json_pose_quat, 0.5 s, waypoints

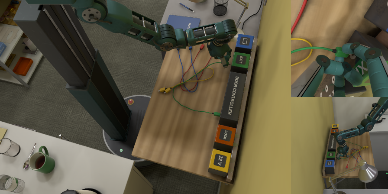R 555 137 49, 32 -8 -95, 92 -21 33, 23, tips 0 28 103, 12 7 151, -14 8 151. Base. Camera 467 -625 1207, -21 41 -89, 98 15 -16
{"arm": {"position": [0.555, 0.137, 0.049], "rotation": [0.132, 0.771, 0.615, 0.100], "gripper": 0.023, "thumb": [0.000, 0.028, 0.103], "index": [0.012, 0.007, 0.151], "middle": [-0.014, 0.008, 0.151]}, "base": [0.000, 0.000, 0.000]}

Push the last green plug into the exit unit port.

{"arm": {"position": [0.560, 0.136, 0.049], "rotation": [0.131, 0.770, 0.617, 0.100], "gripper": 0.008, "thumb": [0.000, 0.028, 0.104], "index": [0.002, 0.002, 0.146], "middle": [-0.003, 0.002, 0.146]}}
